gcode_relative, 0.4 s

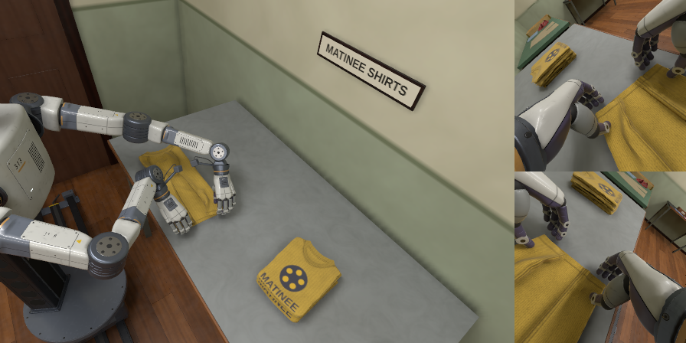R 555 -36 30, 11 8 -99, 61 -79 0, 41, tips 15 19 124, 21 75 126, 4 75 126, -13 75 122, -28 77 109. L 689 29 32, -14 -4 -99, -25 97 0, 41, tips 15 -19 124, 21 -75 125, 4 -75 126, -13 -75 122, -28 -77 109. Base. Camera 661 -752 1026, 15 69 -71, 99 -13 8

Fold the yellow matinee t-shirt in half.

T1 G91 G1 X-0.4 Y1.6 Z-13.9 A0.0 B0.0 C0.0 S36.7
T1 M100 (thumb) -0.1 3.6 -0.5
T1 M100 (index) 0.0 -2.2 -0.5
T1 M100 (middle) -0.1 -1.7 -0.5
T1 M100 (ring) 0.0 -6.0 0.0
T1 M100 (little) -0.1 -5.9 0.0
T2 G91 G1 X-0.6 Y2.1 Z-13.9 A0.0 B0.0 C0.0 S38.0
T2 M100 (thumb) 0.4 -3.8 -0.5
T2 M100 (index) 0.0 2.2 -0.5
T2 M100 (middle) 0.0 1.7 -0.5
T2 M100 (ring) 0.0 4.4 0.0
T2 M100 (little) 0.0 4.6 0.0
